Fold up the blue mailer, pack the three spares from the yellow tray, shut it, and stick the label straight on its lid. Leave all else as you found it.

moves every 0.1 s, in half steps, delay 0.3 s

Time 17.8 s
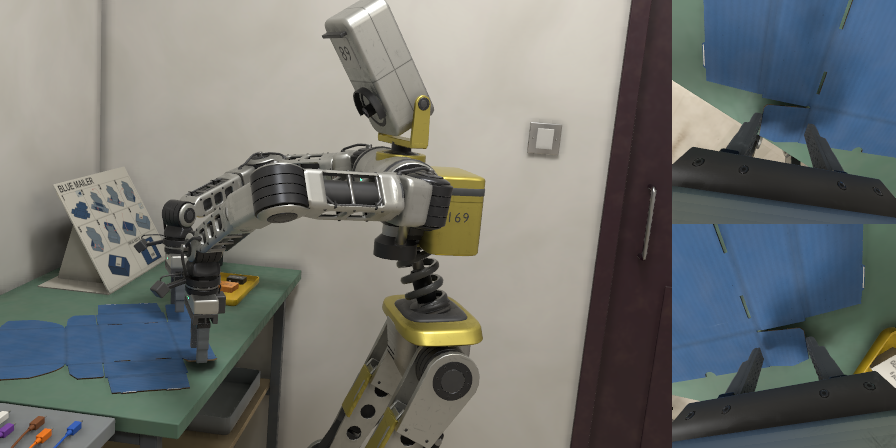C511 R418639678502600495468506595061e459564736 L442639608498600506467494594060e480548554

R494530518480500498500 L507530483517500510500
R494534515481500499500 L505534486515500510500
R500524500 L500522500510500507500
R504506488496500499500 L496506512
R504486483492500501500 L495486514507498505500
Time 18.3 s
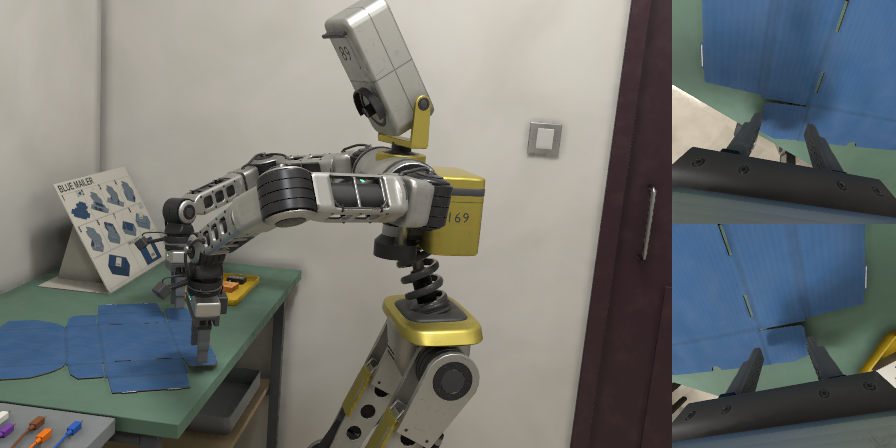C511 R418641679504598482468518593060e462568741 L443641607492598516468483593059e485552547

R505470486484502501500 L495470514513498509500
R508458479478502499500 L493458520518498513500
R511454474474502499500 L490452527521498515500
R512456469477502498500 L488454531520498514500e515486486
R513460465480502498500e508490513 L489458536516498512500
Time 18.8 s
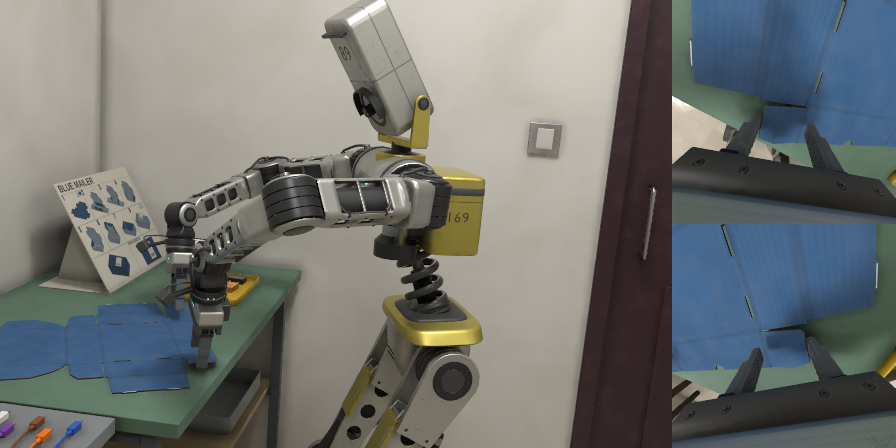C511 R418639678503597474469525592061e463568743 L442640608487597522468475591061e487552544

R513466458482504502500 L486466544513496512500
R515478452482506504500 L484478550511496515500
R518498447484506506500 L484500553510494514500
R517514446483506507500 L481514555510494514500
R516530450484506506500 L482530546510494514500
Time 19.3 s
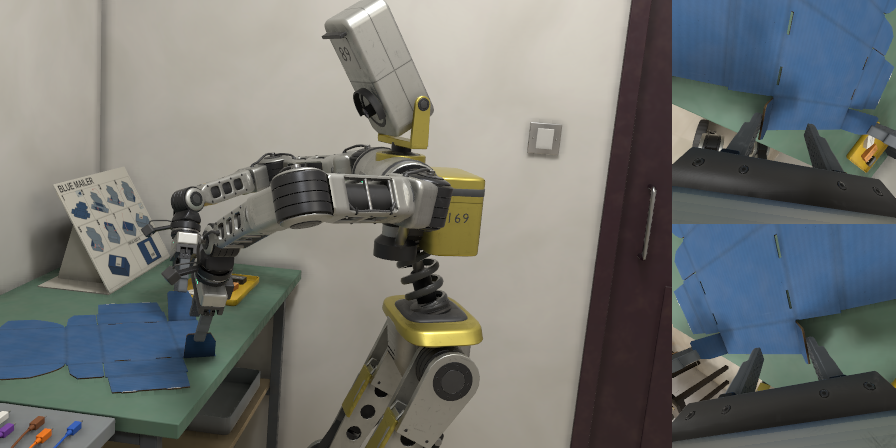C511 R422627667501589454471545585060e466566748 L438627619473589537470455584060e488549543

R514540463485504504500 L487540535511494513500
R510544475488504503500 L493542524509496509500
R506540485492502501500 L494540515505498506500
R502524494 L497526508
R500508500503500500500 L500506500498500499500
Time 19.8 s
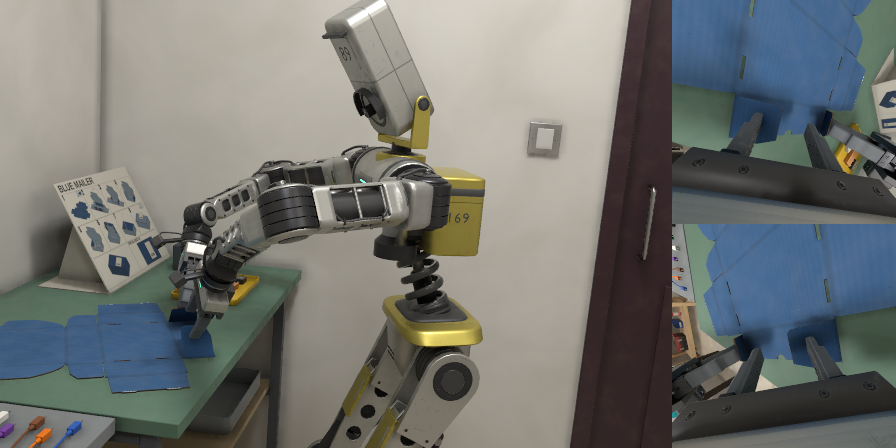C511 R426634655495581441473556579060e467574746 L434634631460581543472444578059e484560548

R497486508513498499500 L503484492491502491500
R493462520524494497500e481458492 L507460480482506484500e486424512
R488450538531494498500 L511450464477506481500
R485458548533494499500 L516460453475506480500
R488488541531496505500 L517488458471504482500
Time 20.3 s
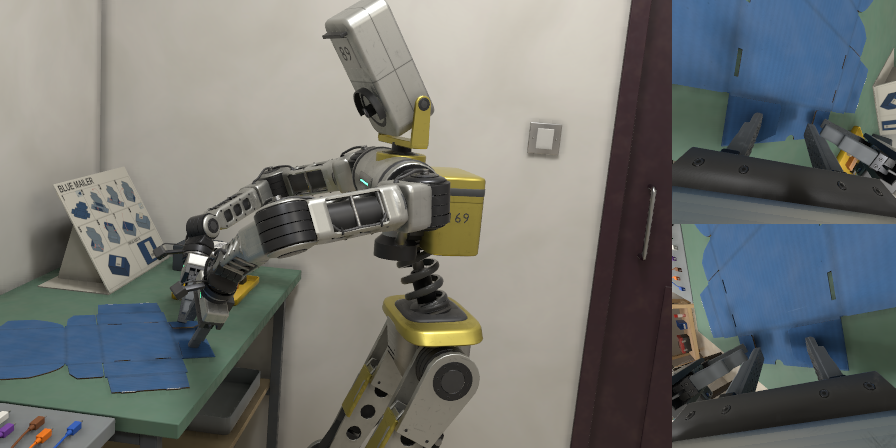C511 R426636654494582443473554580060e466574745 L434637632461582542472446579059e483560549

R492514529531500512500 L513512472468500490500
R494524523531502515500 L511524478466500493500e476480544
R495524524530502514500 L511524478466500493500
R497524522530500514500 L510522480467498494500
R496522519527500514500 L508520481472498495500
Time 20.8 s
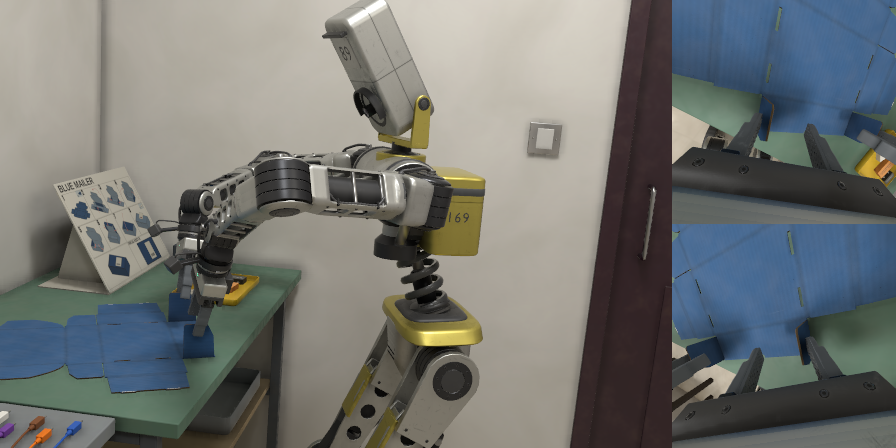C511 R423630664493595469469528591060e462564743 L438630622475595520468473591059e481546553

R497512510516500509500 L506512487481500496500
R499504504 L503506495
R500500503502500501500
hold
hold
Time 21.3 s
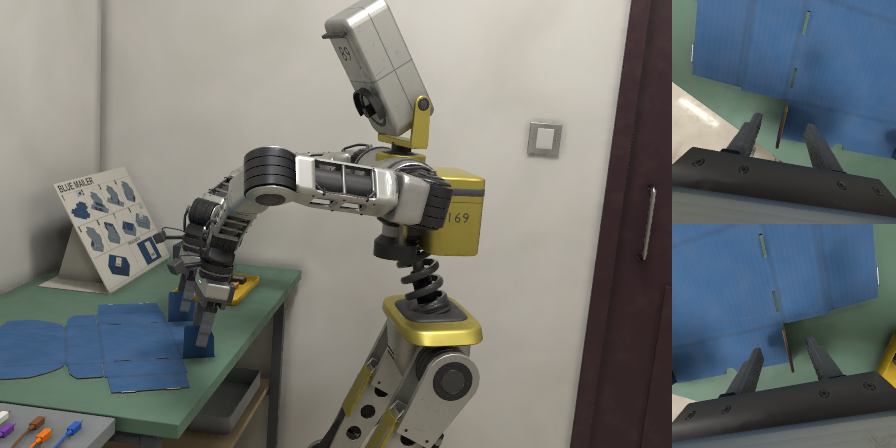C511 R422636669481598492467501595060e460563738 L440636617481598494467500594059e475544564

R499500502501500498460 L500500503500500500460
R499500502501500498460 L502500504500500500460
R500500500500500500460 L500500503500500500460
R500500500500500500480 L499500502500500500476
L500500500
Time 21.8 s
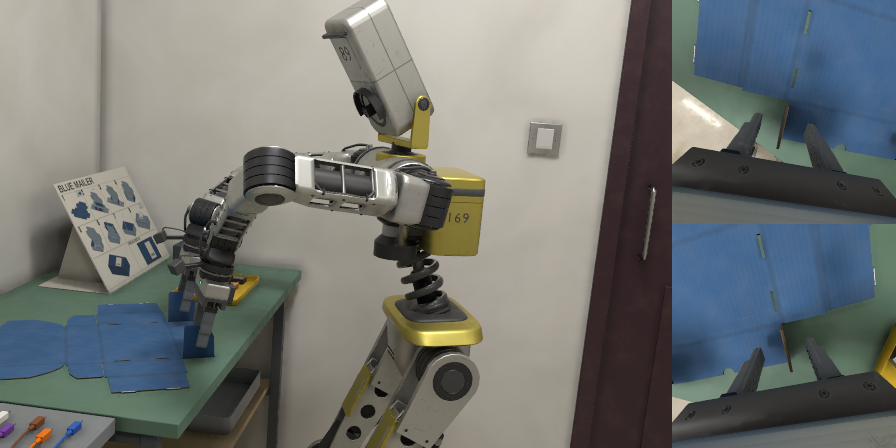C511 R422636670481598493468500595043e459563738 L440636617481598493467500594055e475544564

R507500497 L504500498500502500500
R544500487500510500500e500496503 L526498484500510500500
R582500478500520500500e500502500 L546498469502520501500
R594500471500522500500e496504492 L553500464502524501500
R583500473498520499500 L545500468500520500500e528510446
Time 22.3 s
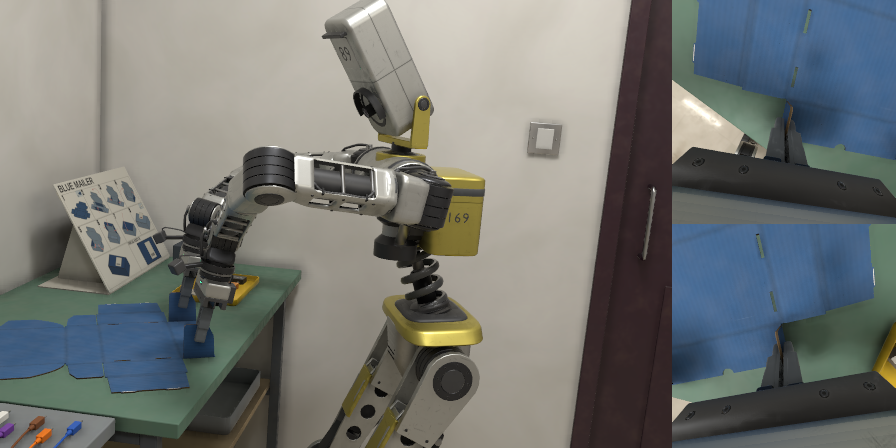C511 R423636670481598494469500595002e459563738 L441636617481598493468501595002e476543563

R548500485498512499500 L526500484501512498500e519518462
R516500494
hold
hold
R500500497498500499540 L500500500500500500540
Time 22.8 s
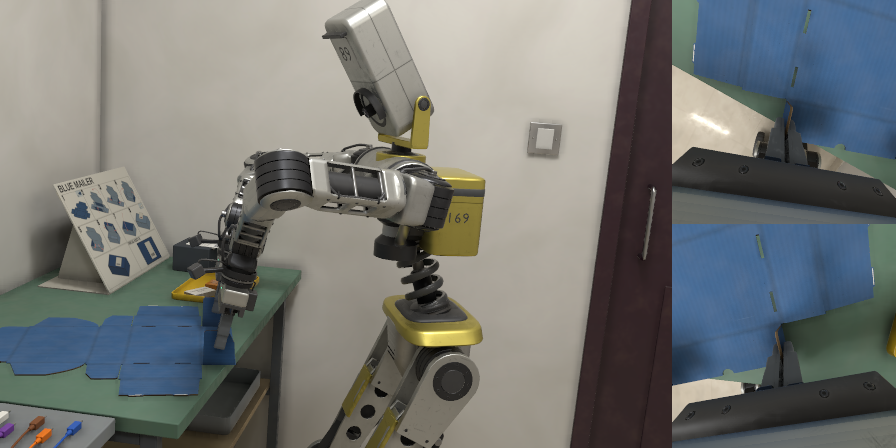C511 R442636664480598497484499599002e458564736 L452636609479598497484500599002e481544552

R500500497498500499540 L500500500500500500540
R500500500500500500540 L500500500500500500540
R499500502500500500519 L500500500500500500525
hold
R500500500
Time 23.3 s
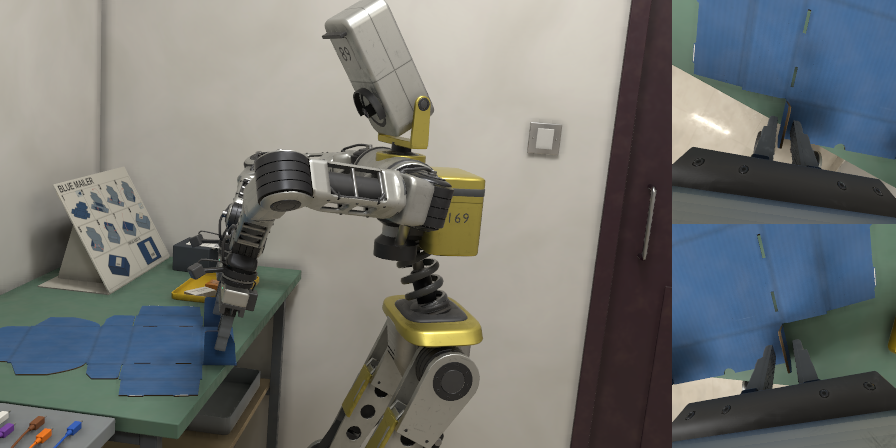C511 R443636664480598497484500599041e458564736 L452636609480598496484500599035e481544553

hold
hold
L500498500
R500496500 L500494500
R500486500 L500486500
R499466502 L500468500
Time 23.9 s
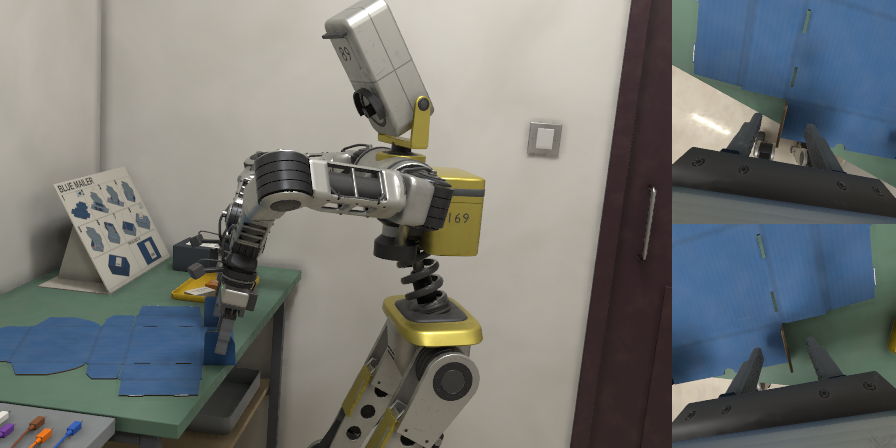C511 R443636664480598497484500599060e458564736 L452636609480598496484500599060e481544553

R497452500502494501500 L497452498500506500500
R486452502506468499500 L487452494495532497500
R472460505511438498500e499460504 L475460487489562495500
R454472509514420498500e497460500 L458472480487580494500
R443482508515412496500e496474495 L447480474487588494500e505492496
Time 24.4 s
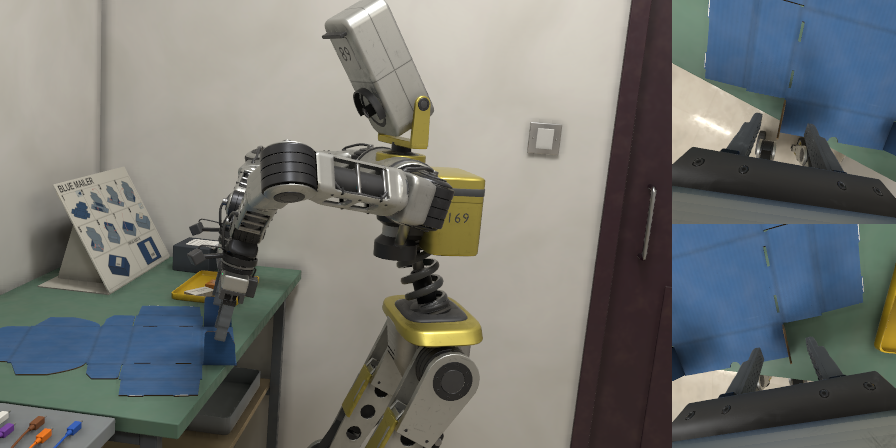C511 R442628664480598497479499598060e458561737 L451628609480598497489501599060e483540551

R435492505514410498500e494488488 L438490473487590494500e500506497
R430502504513408499500e492496484 L435502474489592495500e492516504
R429508506511408498500e489502477 L434510475489594495500e496510502
R429510503511406498500e487506474 L433512474490594497500e484530513
R429512503510404500500e486510468 L433512474490596497500e482536514
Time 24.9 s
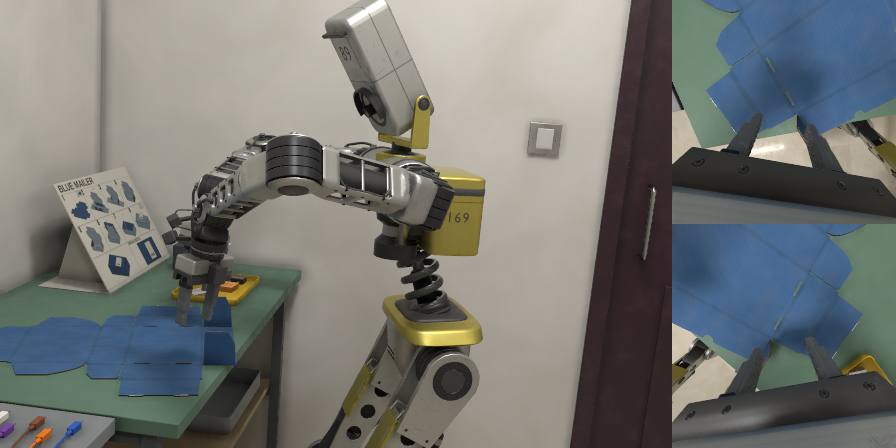C511 R425622666486599496411490545060e457553735 L436622602486599500570510571060e485538550

R430516504508404499500e486514465 L435516474491596496500e480548518
R435520505507404500500e486516461 L439520476492596497500e479552522
R440526504507404500500 L445526478494596498500e483548524
R445528505504404501500 L449528478494598501500e482544529
R452532505503402500500 L453532479496598502500
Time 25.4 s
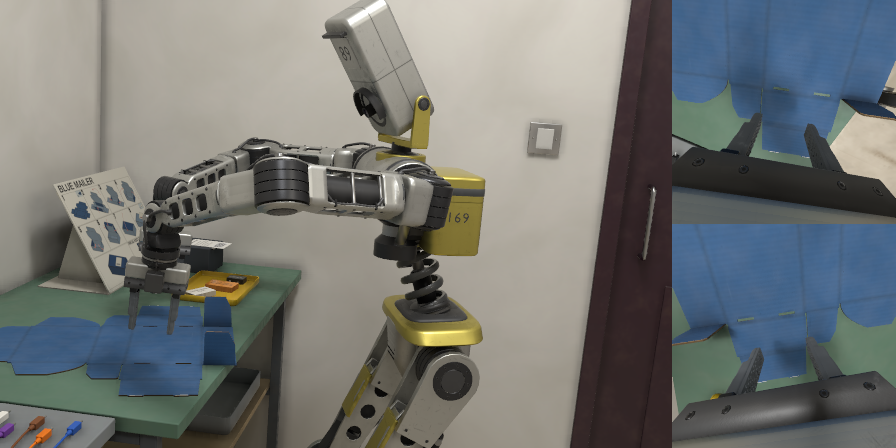C511 R408626667493600494406491466060e454555728 L420626596492600503600508497060e480546553

R458534507502402501500 L460536484497596500500
R462536505502406501500 L467538484497594500500e482538546
R469536505502414501500 L473534486499586502500e485532546
R479528502499426502500 L481528489499574502500e487528542
R489516502499456502500 L489516495500546500500
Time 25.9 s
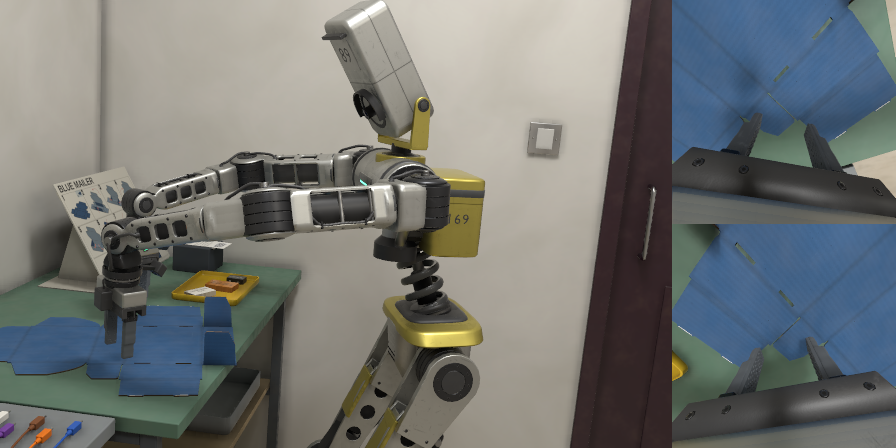C511 R393635669500600493479494402060e451565712 L406636590497600506550506414060e474561565

R496506502500482503500 L494504498499518502500
hold
R500500500500500500500
hold
hold
